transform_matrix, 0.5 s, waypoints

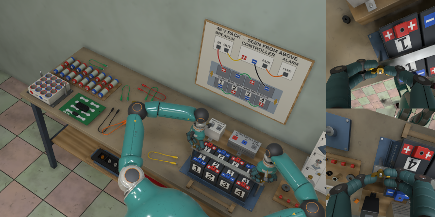R 488 -233 138, -1 -1 -100, -30 95 -1, 13, tips 0 -16 129, 12 14 130, -12 14 130. L 488 133 139, -1 1 -100, -41 -91 0, 12, tips 0 15 129, 12 -14 130, -12 -14 130. Base. Camera -583 -265 1603, 60 34 -73, 54 -84 5
right matrix: -0.954 -0.300 -0.006 0.488 -0.300 0.954 -0.012 -0.233 0.009 -0.009 -1.000 0.138; gripper: 0.013; thumb: 0.000 -0.016 0.129; index: 0.012 0.014 0.130; middle: -0.012 0.014 0.130
left matrix: 0.910 -0.415 -0.006 0.488 -0.415 -0.910 0.006 0.133 -0.008 -0.003 -1.000 0.139; gripper: 0.012; thumb: 0.000 0.015 0.129; index: 0.012 -0.014 0.130; middle: -0.012 -0.014 0.130
base: 0.000 0.000 0.000

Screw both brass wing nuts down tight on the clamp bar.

right matrix: -0.964 -0.267 -0.008 0.489 -0.267 0.964 -0.012 -0.234 0.011 -0.009 -1.000 0.138
left matrix: 0.890 -0.455 -0.009 0.488 -0.455 -0.890 0.005 0.133 -0.010 0.000 -1.000 0.138
